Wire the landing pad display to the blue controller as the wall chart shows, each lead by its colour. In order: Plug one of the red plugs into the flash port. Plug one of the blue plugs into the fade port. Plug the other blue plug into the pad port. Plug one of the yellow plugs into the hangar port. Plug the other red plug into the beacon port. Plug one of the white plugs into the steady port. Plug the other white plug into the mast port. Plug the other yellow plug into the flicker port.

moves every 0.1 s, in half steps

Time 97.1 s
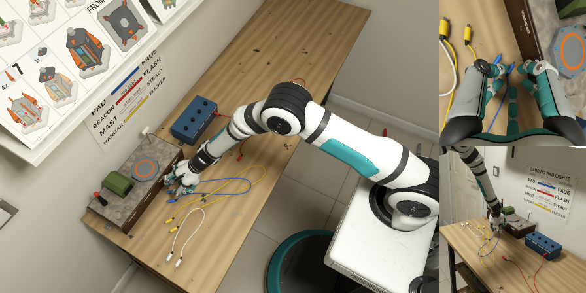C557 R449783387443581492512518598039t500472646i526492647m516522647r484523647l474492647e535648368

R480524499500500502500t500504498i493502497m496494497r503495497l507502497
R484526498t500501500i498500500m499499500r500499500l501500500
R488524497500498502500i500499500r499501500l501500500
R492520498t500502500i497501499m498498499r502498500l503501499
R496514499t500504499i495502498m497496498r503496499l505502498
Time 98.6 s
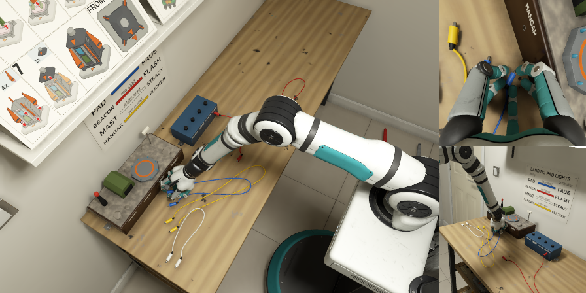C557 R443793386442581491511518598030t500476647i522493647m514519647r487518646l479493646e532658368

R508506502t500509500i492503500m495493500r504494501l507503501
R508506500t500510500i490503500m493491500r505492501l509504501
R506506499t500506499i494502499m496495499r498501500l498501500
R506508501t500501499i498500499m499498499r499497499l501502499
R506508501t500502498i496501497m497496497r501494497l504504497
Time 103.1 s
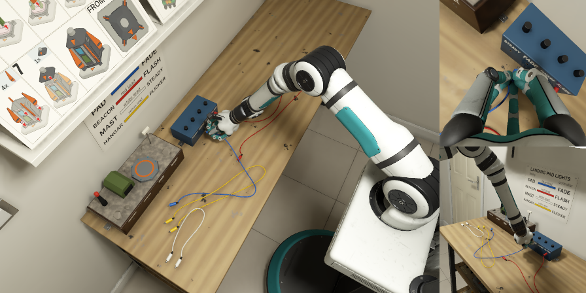C557 R484781449437577512558536573008t500488646i510496645m507509646r494512647l489494646e558647397

R499532531500512502500
R495518511500506500500
hold
hold
hold
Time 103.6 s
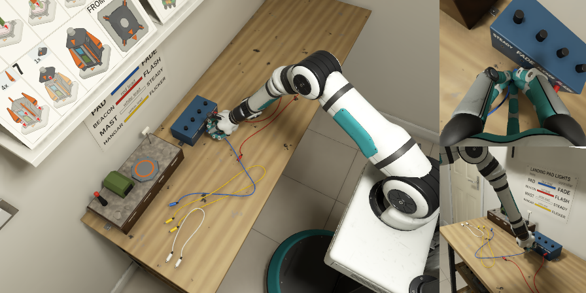C557 R483785451437577514561536571008t500488646i510496645m507509646r494512647l489494646e558652398

hold
hold
R500498498
hold
R500498498
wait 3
R497498503500498502500
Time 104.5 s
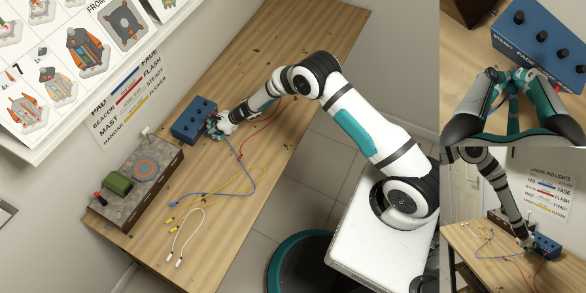C557 R483785451438577515561536571008t500488646i510496645m507509646r494512647l489494646e558652398

R490498506500496502500
R488498507
R488496507
R490496506501500502500
R493498502503502505500
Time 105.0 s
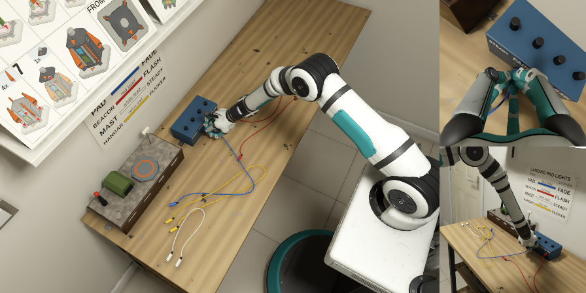C557 R480785453436576513559537572008t500488646i510496645m506509646r493512646l489495646e557654399

R496498501505506512500l505503497
R498498500508508518500l505503497
R500498498511510521500
R500498500515512524500t500502500i498501499m499498499r502496498l503502498
R500498500515512524500
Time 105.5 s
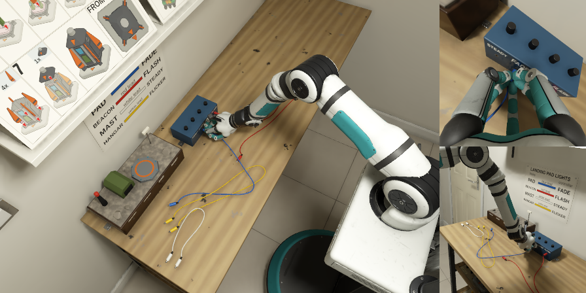C557 R479785453427564524559540570008t500488646i510496645m506509645r492512647l488495646e557656399

R500498502513512524500t500502499r503496497
R500500500513512524500
R500500502513512524500t500503498i495501498m498496498r505494496l507503497
R499496504511508515500
hold
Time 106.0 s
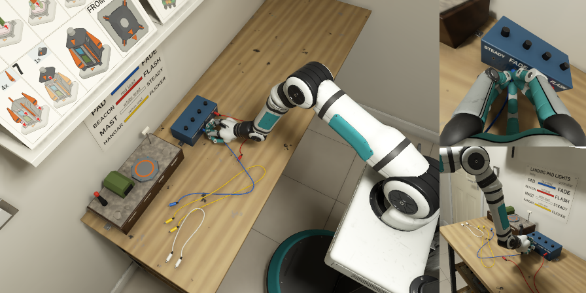C557 R480785453420548537558543569007t500489646i510497646m505509645r492511646l487495647e555662399

R497494505
hold
Rt500504498i495502497m497495497r505493496l508504496
R496492507
R496490509
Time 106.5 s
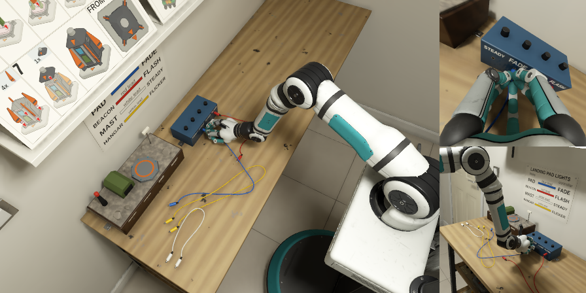C557 R480785453420547537558543569007t500489646i510497646m505508645r493511646l488495646e555662399

R492492508
R489494510
R487494511l508503496
R485492513501502504500
R480492514
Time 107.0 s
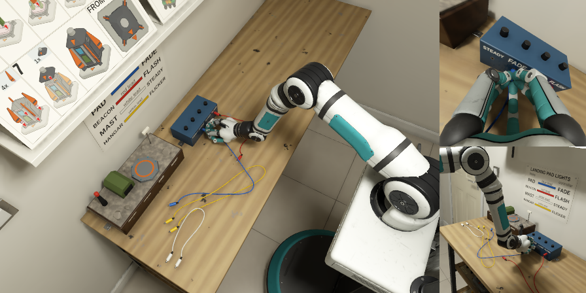C557 R480785453420548537558544569007t500489645i510497646m505508645r493512647l488496646e555662399

R480492516
hold
R480492516
hold
hold
hold
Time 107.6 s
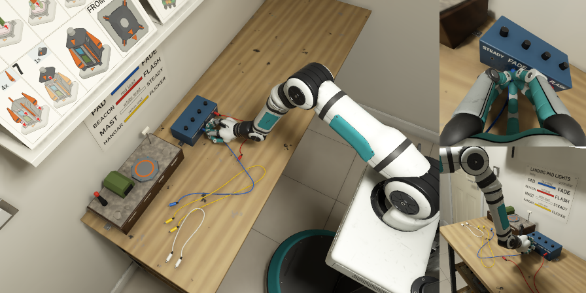C557 R480786453421548537558544568007t500490645i510497645m505509645r493512647l487496646e555662399

R485490511
R490488508
R489490510
R487494511
R490496506
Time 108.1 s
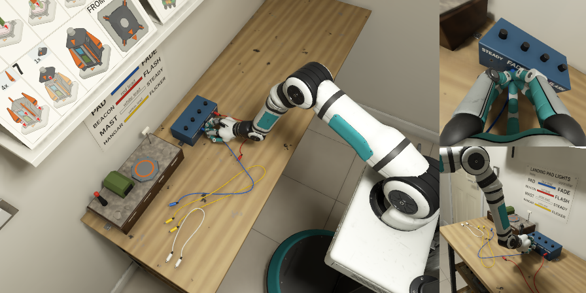C557 R479785453420547537558544569006t500490645i510497646m506508645r493511646l488495646e555662399

R490494506
R490492506
R490492508
R492492508
R491492510r504493496
R493494511
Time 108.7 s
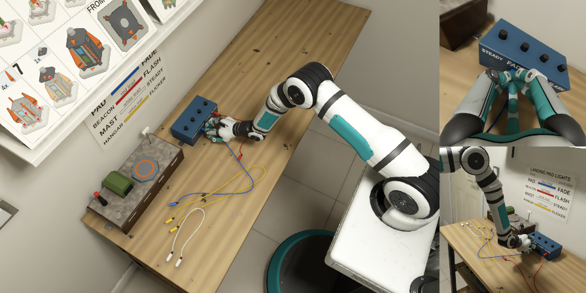C557 R479785454420547537558544569006t500489645i510497646m505508645r493511646l488495646e555662399

R491496510
hold
R489496510
R487496509
R487494509
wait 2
R494494507t500501499i497501498m499498498r502496497l505503497
R501494502t500490501i509497500m506508500r495505499l493499499
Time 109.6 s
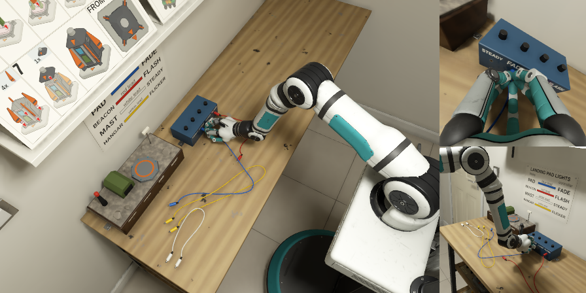C557 R479785454420547537558544569006t500489646i510497646m506508645r493511646l488495646e555662399

R506496499t500477502i521493501m514518501r488516500l481495500
R509496496t500480501i524492501m515521502r485519501l478493501
R514496493t500483500r487517501
R514494495r490512501
R514490495500498498500r496505500l496499500
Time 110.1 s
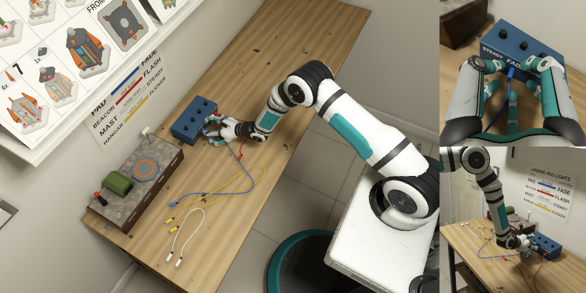C557 R481784453420546538558544569059t500463647i535489646m521530647r477532646l466489647e556661399

R516486492499496496500r500500501
R519474480499494494500
R517460465500490492500
R505450435501482486500r501499500
R492448407502474482500
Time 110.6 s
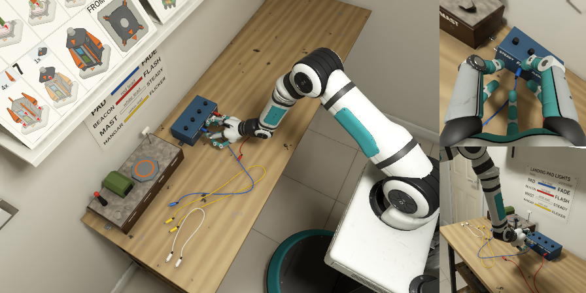C557 R484775442421554530554538575059t500462647i535488646m522530647r478531647l464488647e558648397

R477458391503472480500
R468470387503472480500
R460480387503472480500
R457486389502472482500
R455492388502472482500
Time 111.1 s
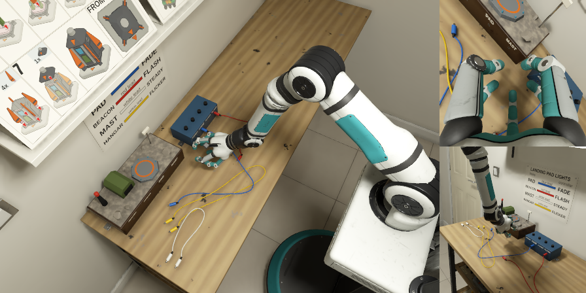C557 R474769411426567512539527588059t500462647i535488646m522530647r478531647l464488647e552634382

R453498390502472482500
R450506393503472480500
R449514397503472480500
R452522408502474482500
R457528422502476484500
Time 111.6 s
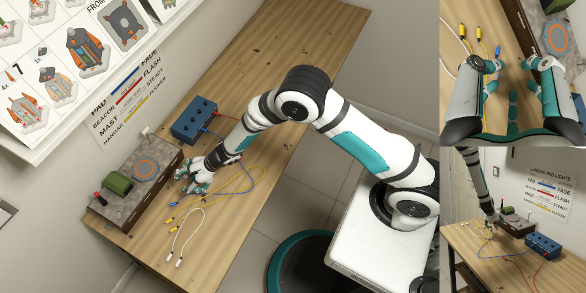C557 R461773386437578498521520596059t500462647i535488646m522530647r478531647l464488647e542633367

R469530449501480486500
R484530473500486490500
R496518491
R502504499
R502496500500500500500
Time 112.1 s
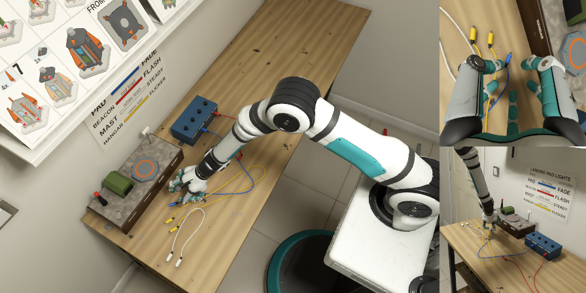C557 R457779378444583492513518598059t500462647i535488646m522530647r478531647l464488647e538638363

hold
hold
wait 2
R504498501
R506498501
hold
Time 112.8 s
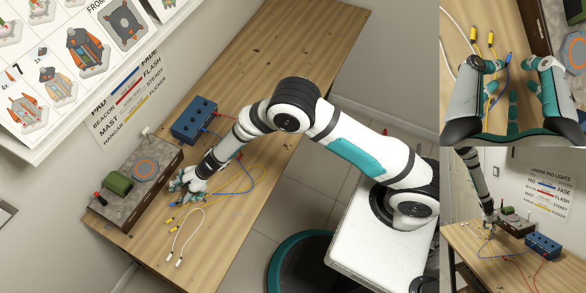C557 R457779378444583492513517598059t500462647i535488646m522530647r478531647l464488647e538638363

hold
hold
R491506496500498500500t500503500i497501500m498496500r503496500l504501500
R480514489500494500500t500507500i494502500m496493500r505493500l507502500
R479520487500492500500t500510500i491503500m494491500r506491500l510503500
R478520488500490502500t500511500i490504500m496495499r504495499
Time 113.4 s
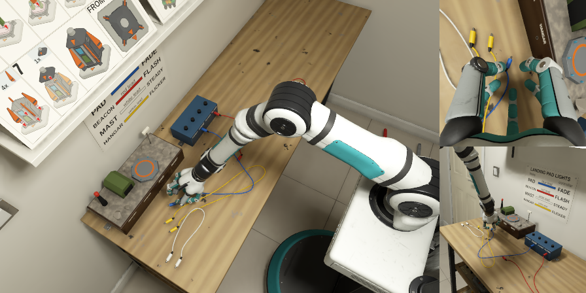C557 R454781377445583491510517598049t500467647i532489646m519526647r481526647l469490647e536642363

R480522491500488502500t500505500i496502500m496495499r504495499
R479522493500486502500t500504500i495502500l504502500
R483524492500486500500t500502499i496501498m497496498r503495498l505502498
R485526492500488500500t500501500i499500500m500499500r500499500l501501500
R489522495500492502500t500501500i498500500m499499500r501499500l502501499
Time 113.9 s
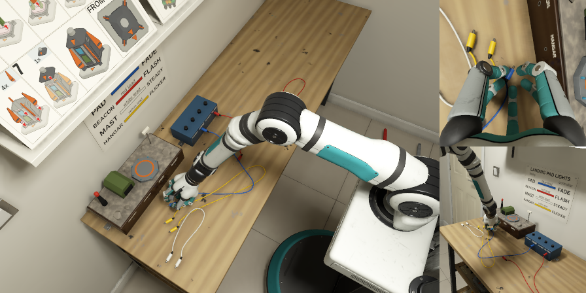C557 R447789374446583484497517598031t500476646i523493646m514519645r486519646l477493646e532651364

R492520498t500504498i495501498m497496498r503497498l505502498
R496514499t500501500i501500500m500501500r500501500l501500500
R498508500500500500500t500499501i501500501m500501501r499501501l499499501
R502504500m501502502
hold
